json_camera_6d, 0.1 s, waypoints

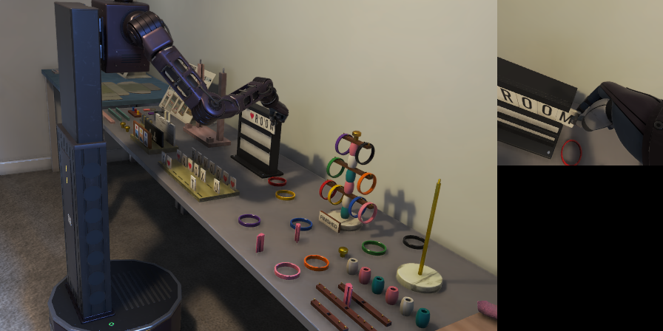R 100 -164 1957, -18 75 64, 92 -10 38, 0, tips 13 33 105, 14 45 106, 5 38 55, -9 35 49, -18 34 45. Base. Camera 738, 6 -94 -35
{"arm": {"position": [0.100, -0.164, 1.957], "rotation": [-0.346, -0.658, 0.669, 0.920, -0.099, 0.378], "gripper": 0.000, "thumb": [0.013, 0.033, 0.105], "index": [0.014, 0.045, 0.106], "middle": [0.005, 0.038, 0.055], "ring": [-0.009, 0.035, 0.049], "little": [-0.018, 0.034, 0.045]}, "base": [0.000, 0.000, 0.000]}

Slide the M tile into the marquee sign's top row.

{"arm": {"position": [0.096, -0.167, 1.964], "rotation": [-0.343, -0.665, 0.663, 0.920, -0.094, 0.381], "gripper": 0.000, "thumb": [0.014, 0.042, 0.102], "index": [0.014, 0.038, 0.103], "middle": [0.005, 0.038, 0.055], "ring": [-0.009, 0.034, 0.050], "little": [-0.018, 0.034, 0.045]}, "base": [0.000, 0.001, 0.001]}
